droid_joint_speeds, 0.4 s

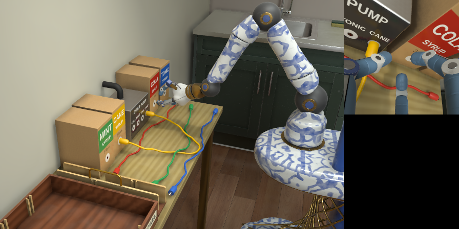R joints 7 29 10 126 32 -42 60, 635 -62 112, 84 -29 -47, -24 -96 16, 31, tips 0 -24 147, 20 12 146, -20 12 146. Torso joints 470. Camera 213 1365 838, 23 -85 -47, -96 -27 2

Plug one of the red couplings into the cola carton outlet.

[-0.10, 0.03, 0.05, -0.20, 0.99, -0.17, 0.33, 0.78, 0.000, 0.000, 0.000, 0.000, 0.000, 0.000, 0.000, 0.000, 0.000, 0.000]
